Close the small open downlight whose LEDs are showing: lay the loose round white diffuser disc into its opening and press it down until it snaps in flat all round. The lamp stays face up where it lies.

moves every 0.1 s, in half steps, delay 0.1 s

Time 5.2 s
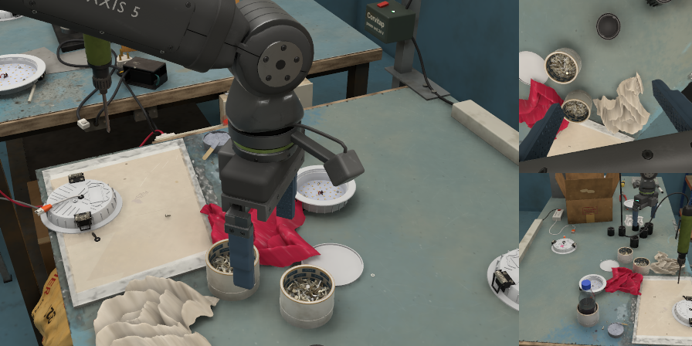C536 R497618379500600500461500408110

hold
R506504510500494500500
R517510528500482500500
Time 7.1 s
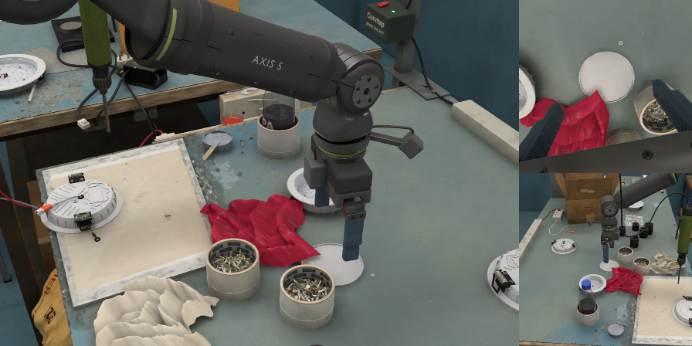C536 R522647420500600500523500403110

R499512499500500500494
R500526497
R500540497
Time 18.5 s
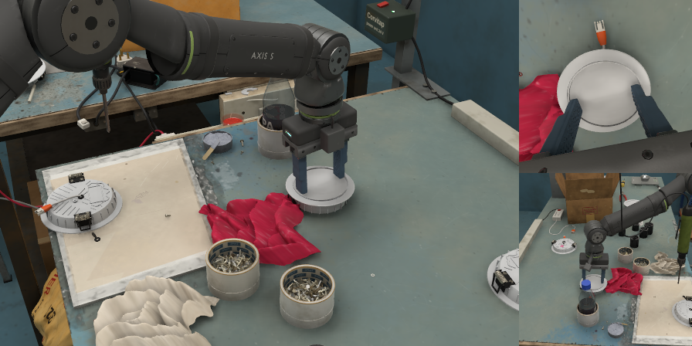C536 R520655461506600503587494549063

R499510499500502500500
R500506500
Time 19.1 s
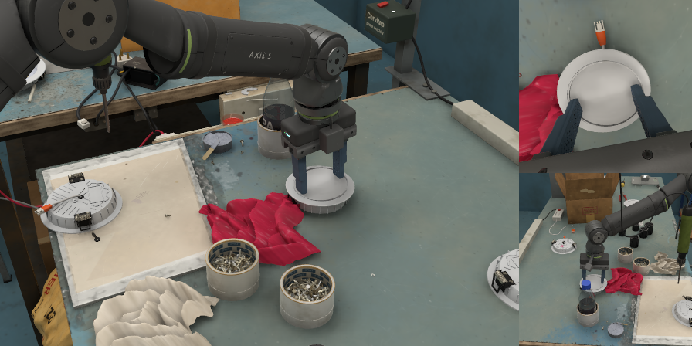C536 R520655460507600503587493548062

R500506500500508500500
R500506500500508500500
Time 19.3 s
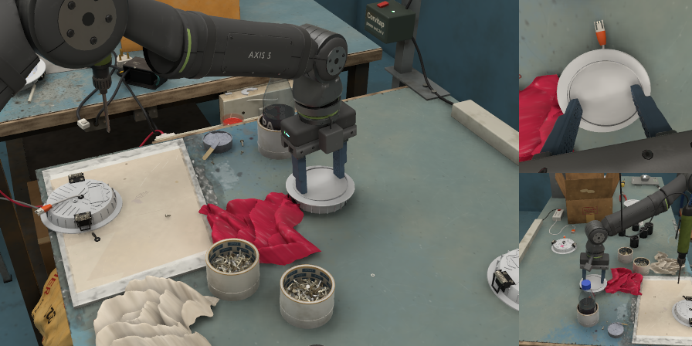C536 R520655460507600503589492546062

R500508500500510500500
R499510499500510500500
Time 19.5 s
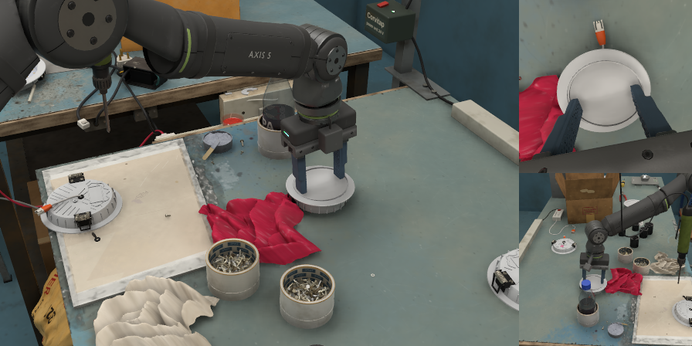C536 R520655460507600503589492544061

R499512499500508503500
R499514499500508503500
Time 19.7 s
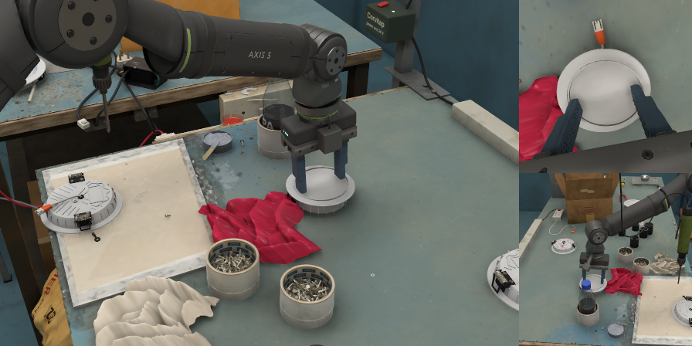C536 R521655460507600503591492541062

R499516499
hold
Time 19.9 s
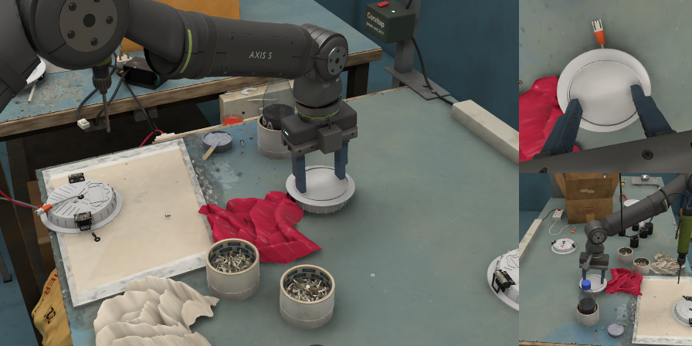C536 R521655460507600503592493539061

hold
R495522497498502504500
R492528497497502505500
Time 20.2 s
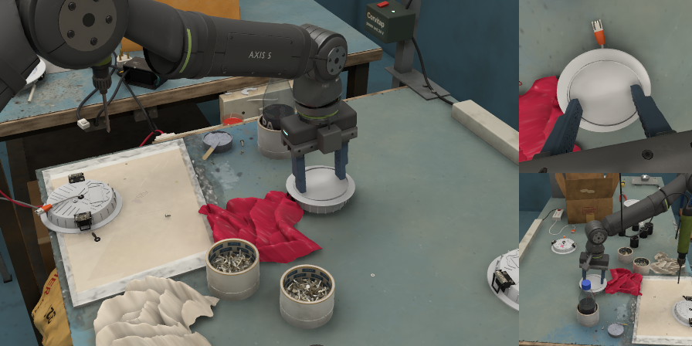C536 R521655460507600503592493539061

R489536494498502507500
R486542493497502508500
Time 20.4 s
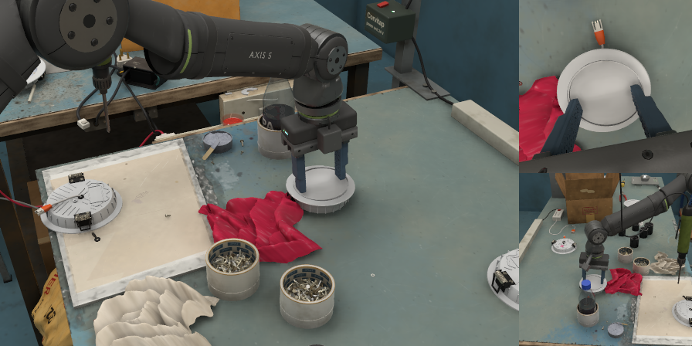C536 R521655460507600503592493538061

R484548490495502510500
R481552490495502512500
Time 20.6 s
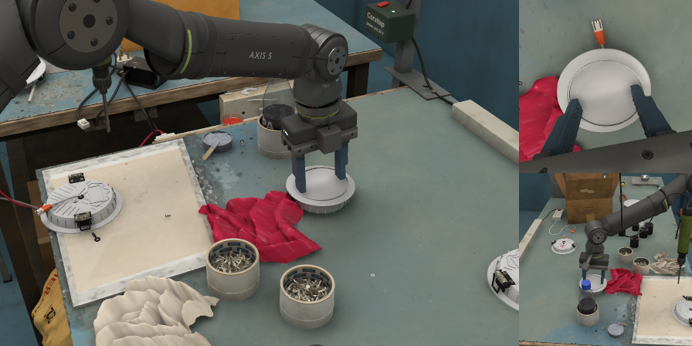C536 R521655460507600503592493538061

R481554490
hold
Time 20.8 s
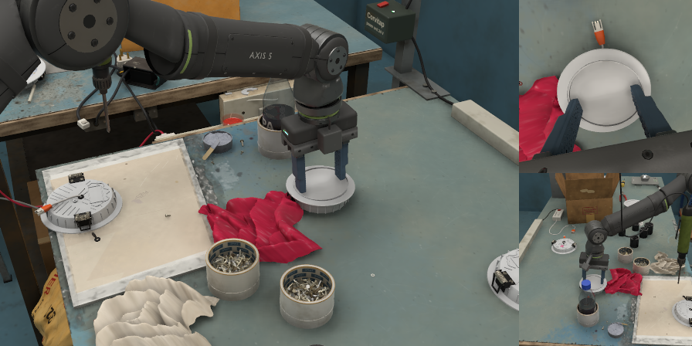C536 R521655460507600503592493538061

hold
R484554490495504510500
R485554492497506508500
R488554492497508508500
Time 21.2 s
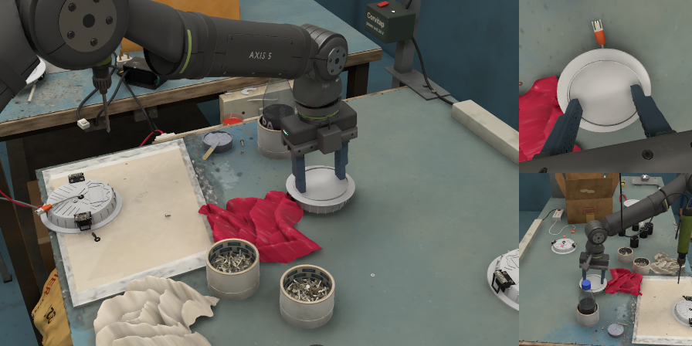C536 R521655460507600503592492538061

R489554494498510507500
R489554494498514507500
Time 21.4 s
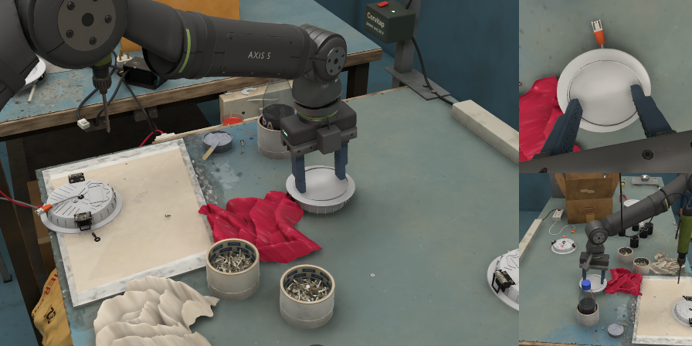C536 R521655460508600503592492538061

R491554492497514508500
R491554492497512508500
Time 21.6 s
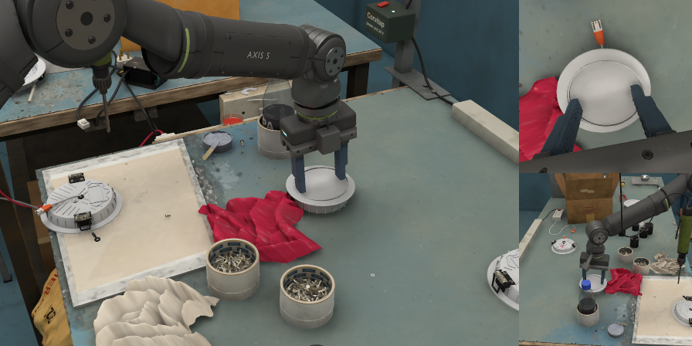C536 R521655460508600503593491536061

hold
hold
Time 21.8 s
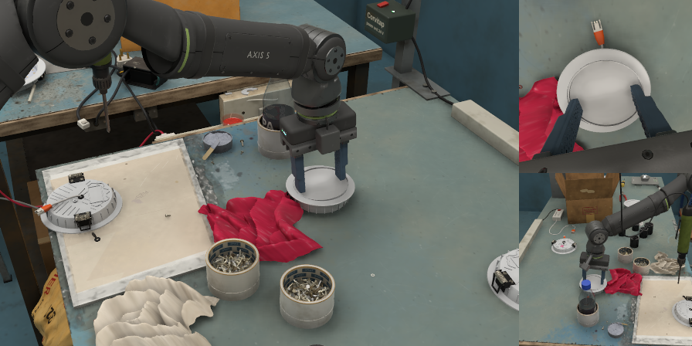C536 R520655460508600503593491535061

R488554492
R485554492496508511500
R482554489495508512500
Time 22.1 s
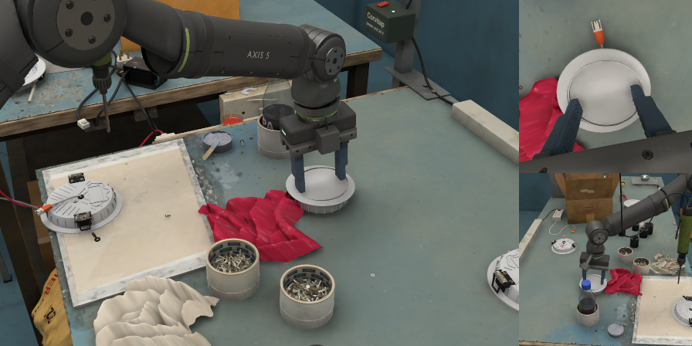C536 R520655460508600503593491534061

R479554489495508512500
R477554489493508514500
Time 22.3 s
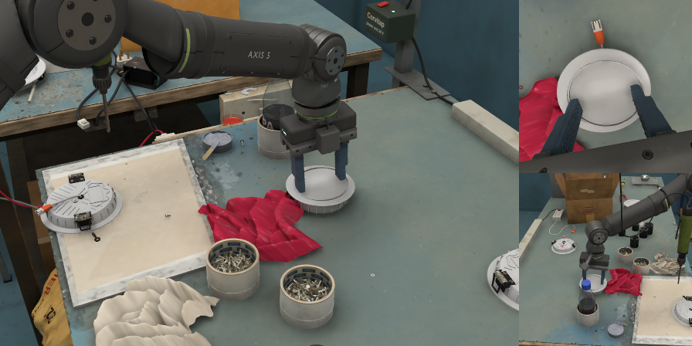C536 R520655460508600503594492534061

R475554487
R477554489495506515500
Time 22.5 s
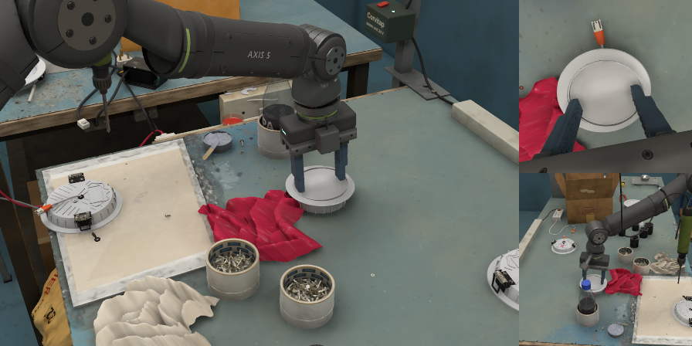C536 R520655460507600503594492533061

hold
hold
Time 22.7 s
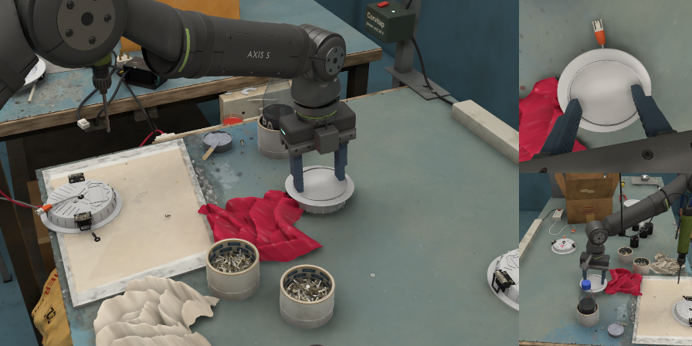C536 R520655460507600503594493533062

hold
R485542492495504510500
R489532494497502505500
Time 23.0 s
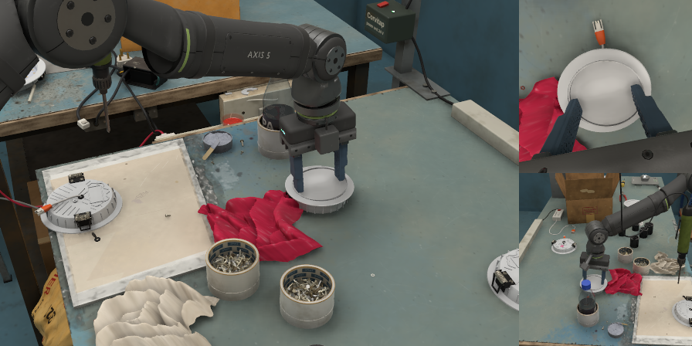C536 R520655460507600503594493533062

R493522495498502504500
R497512497500502503500
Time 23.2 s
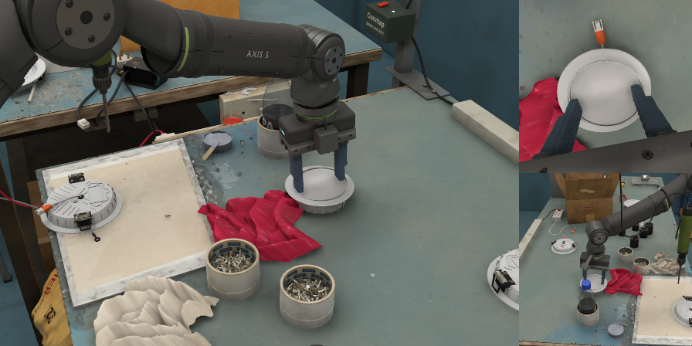C536 R520655460508600503594492533062

R499508499
R500504500499504501500
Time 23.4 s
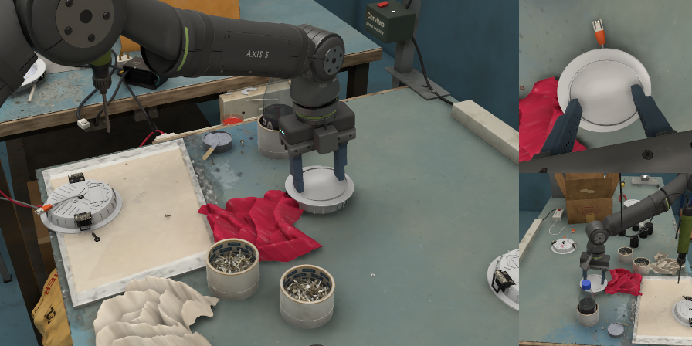C536 R520655460508600503594492533062

hold
R500504500501506501500
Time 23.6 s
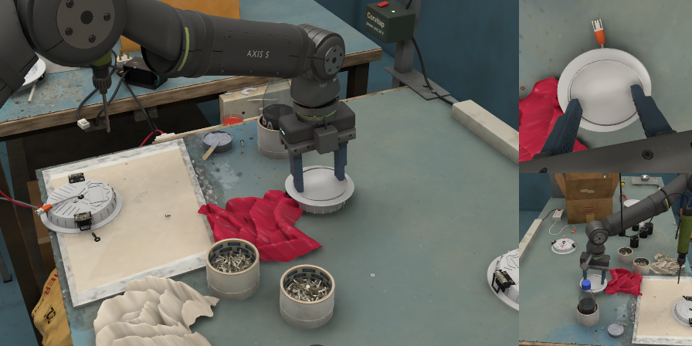C536 R520655460508600502594492532062

R500504500501508501500
R501504499500508500500
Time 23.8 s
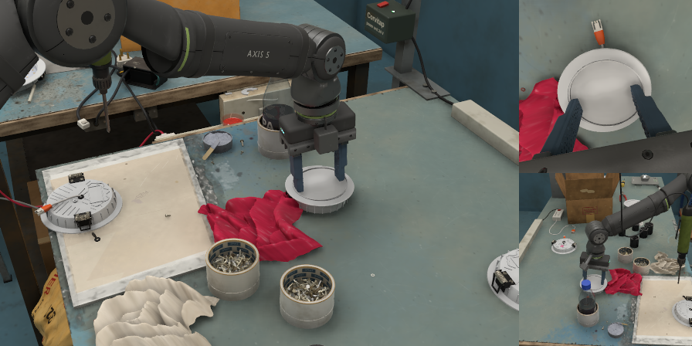C536 R520655460507600502595492529061

R500504500500506500500
R500504500500506500500
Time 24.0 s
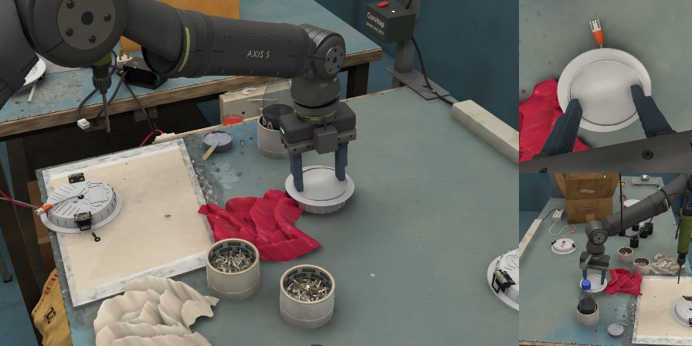C536 R520655460507600502596492528062

hold
hold
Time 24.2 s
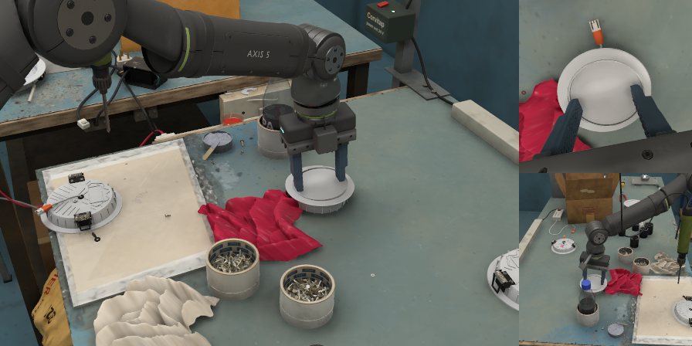C536 R520655460508600502596492526061

R499506499
R499510499
R499510499499498501500
R499512499499494501500
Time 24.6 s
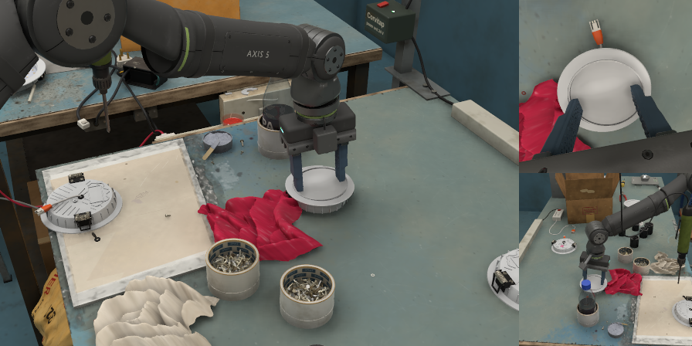C536 R520655460508600502596492526061

R499512499500490500500
R497514497499488501500
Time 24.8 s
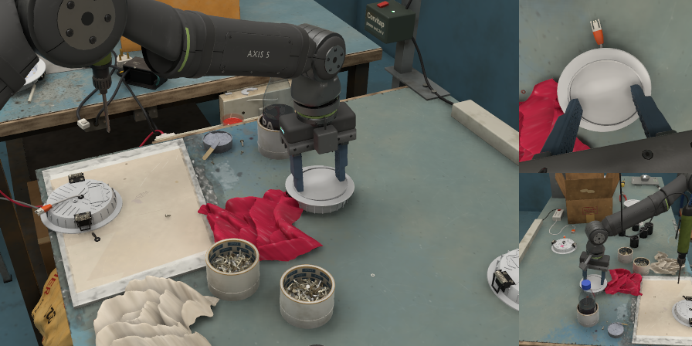C536 R520655460507600502596492529061

R497514497499486501500
R497514497499486501500
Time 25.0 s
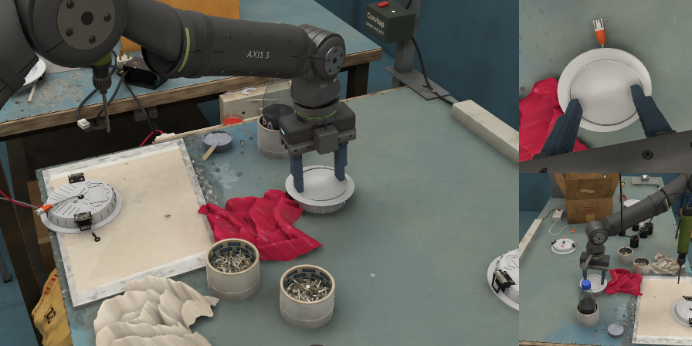C536 R520656460507600502594492533061

R499514499499488501500
R499514499499490501500
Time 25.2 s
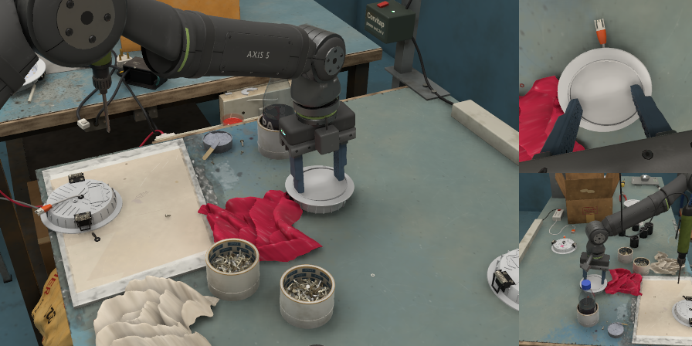C536 R520656460507600502593492537061

R499514499500492500500
hold
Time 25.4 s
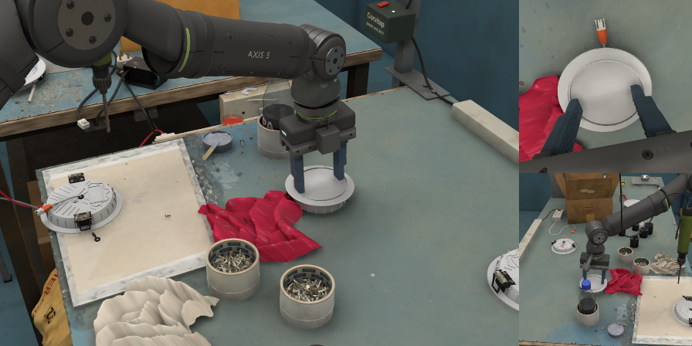C536 R520656460507600503592493539061

hold
R496522496498498504500
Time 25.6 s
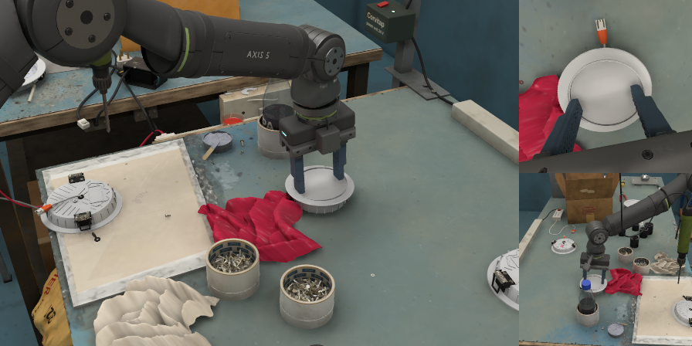C536 R520656460507600503591492540061

R493528495497498505500
R491534492495500507500
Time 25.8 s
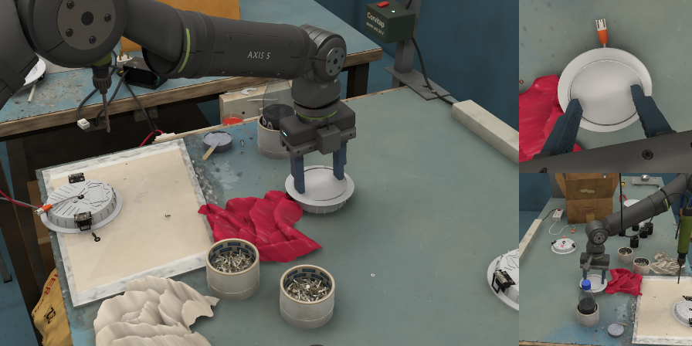C536 R520656460506600503591493540061

R488540492497500508500
R486546491495500510500
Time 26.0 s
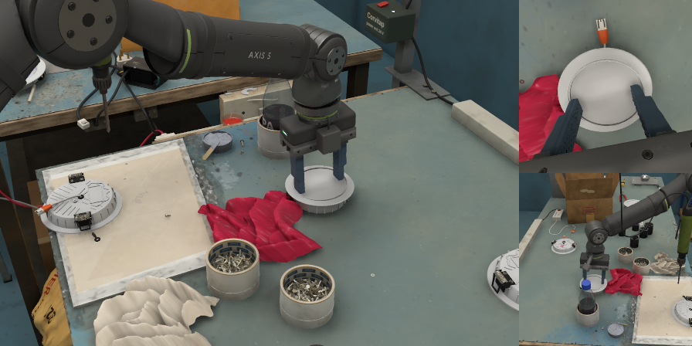C536 R520656460506600503591494540061

R484550490495500510500
R482552489
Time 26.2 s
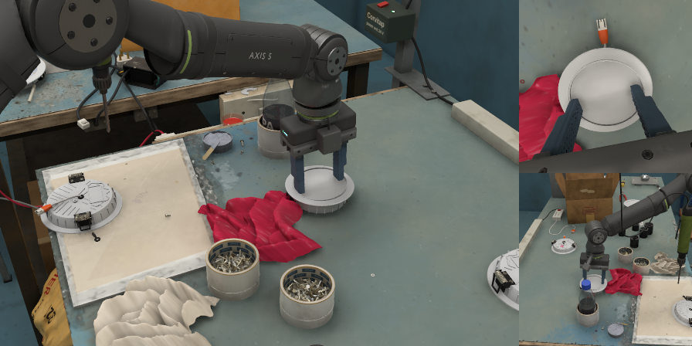C536 R520656460506600503591494540061

hold
hold
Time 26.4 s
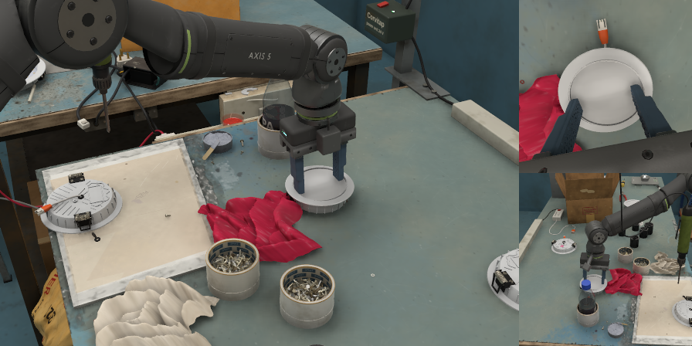C536 R520656460506600503591493540061

R482552489492498512500
R482552489491498514500
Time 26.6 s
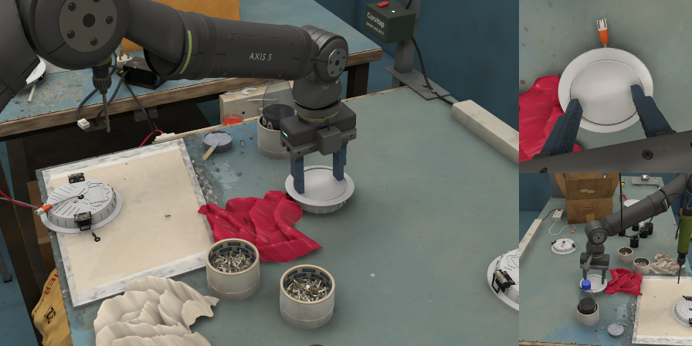C536 R520656460505600503591495540061

R481554487491500514500
R481554487489500515500
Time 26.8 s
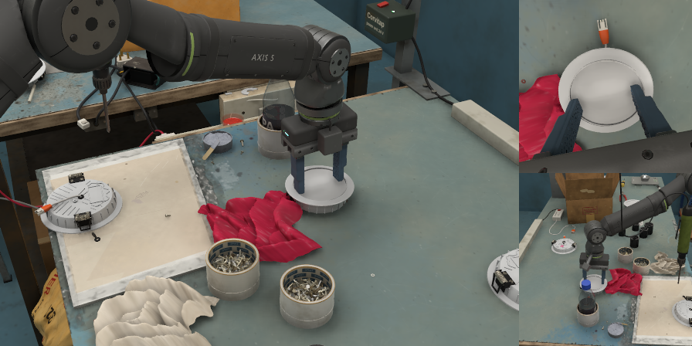C536 R520656460504600503591495540061

R481554487490500516500
R481554487489498518500
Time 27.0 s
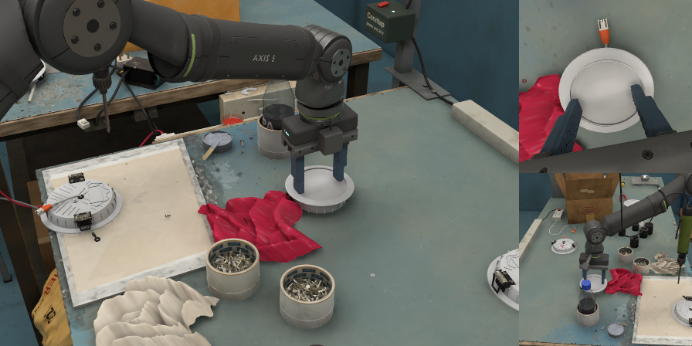C536 R519656460502600502592497540062

hold
R486552491492500509500
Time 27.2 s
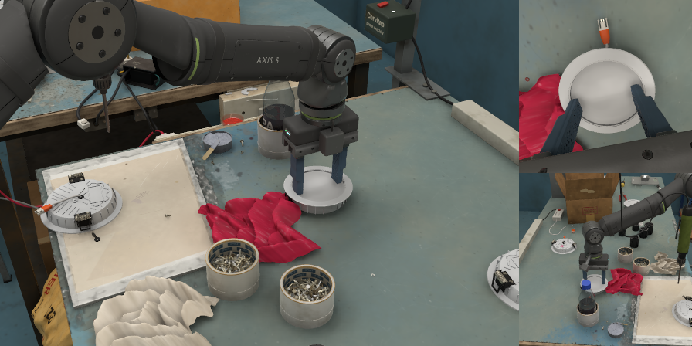C536 R519656460499600501591500541062

hold
hold
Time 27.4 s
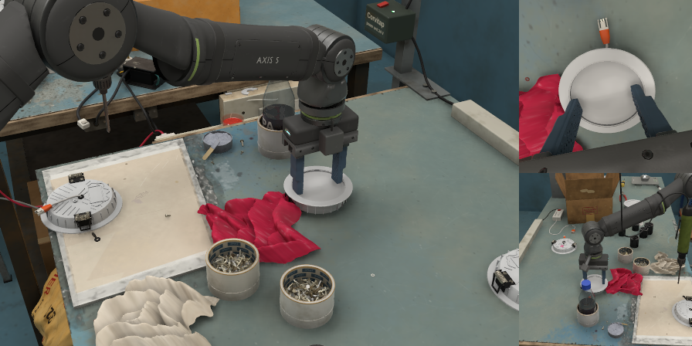C536 R519656460500600500591500541062

hold
R489540494
R492526494
R495510497498500504500
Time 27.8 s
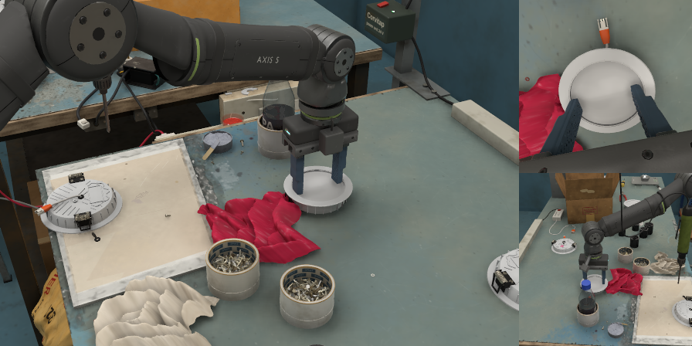C536 R519656460499600500591501541062

R499494499500500500538
R499470499
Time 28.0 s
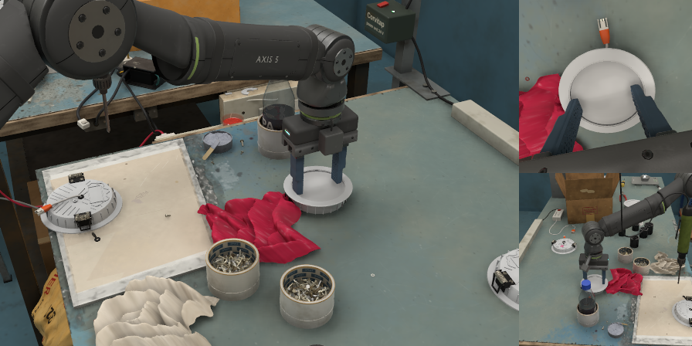C536 R519656460500600500591500541061

R499446499
R492428494
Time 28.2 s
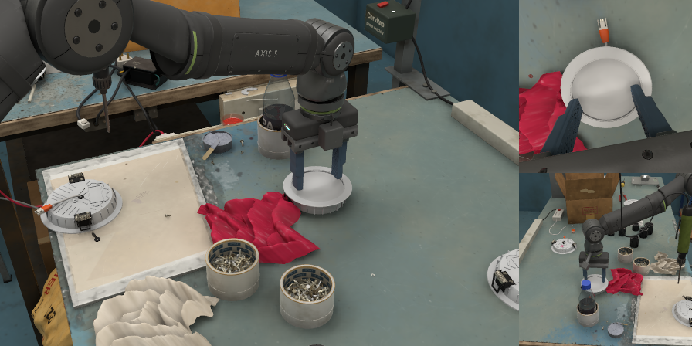C536 R519650460500600500591500541061

R488422489500500500500
R488430489
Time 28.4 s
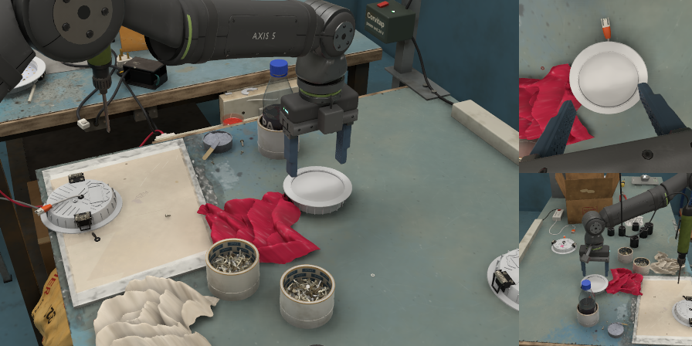C536 R518642458500600500591500541099

R489450491
R493472495
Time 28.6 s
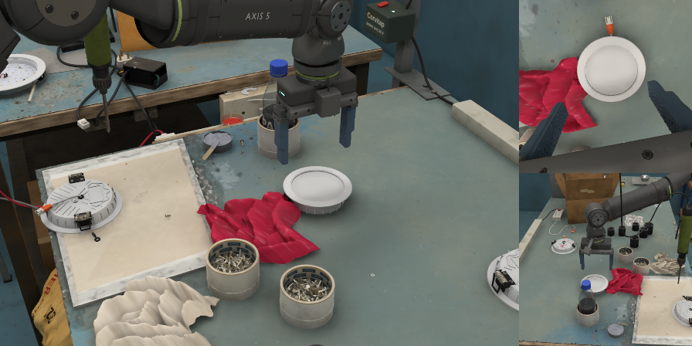C536 R517636457500600500591500541100

hold
R500500500
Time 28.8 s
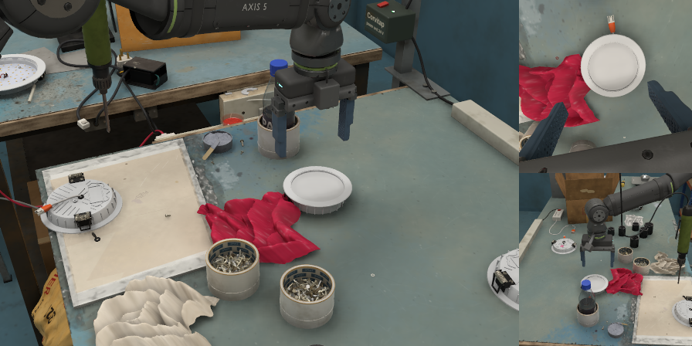C536 R516635457500600500591500541100

hold
hold
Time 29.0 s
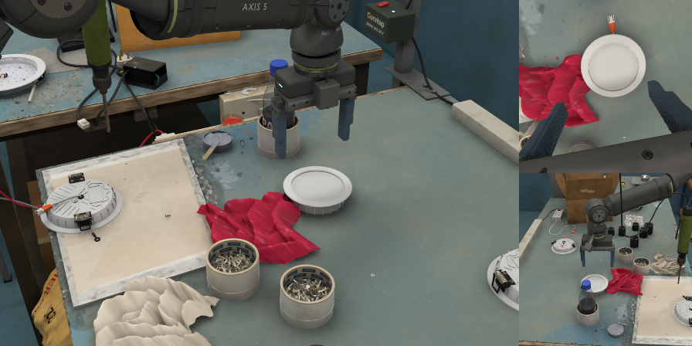C536 R516635457500600500591500541100

hold
hold
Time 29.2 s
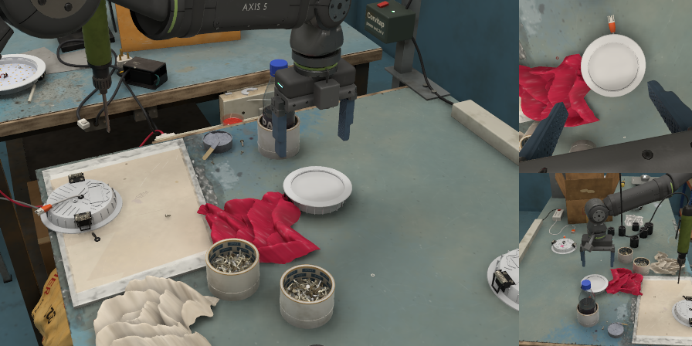C536 R516635457500600500591500541100

hold
hold
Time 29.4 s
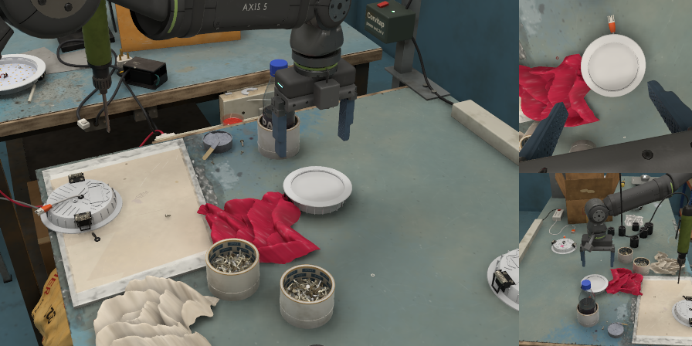C536 R516635457500600500591500541100

hold
hold
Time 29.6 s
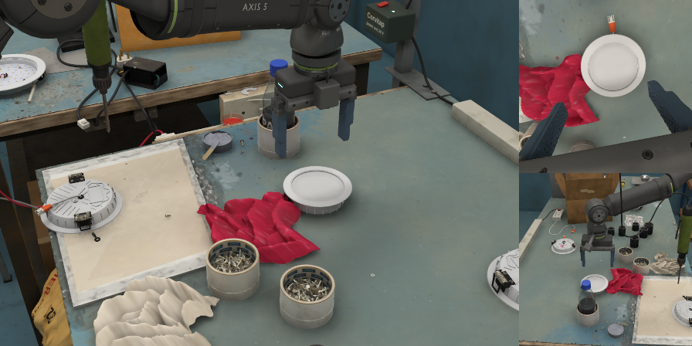C536 R516635457500600500591500541100

done
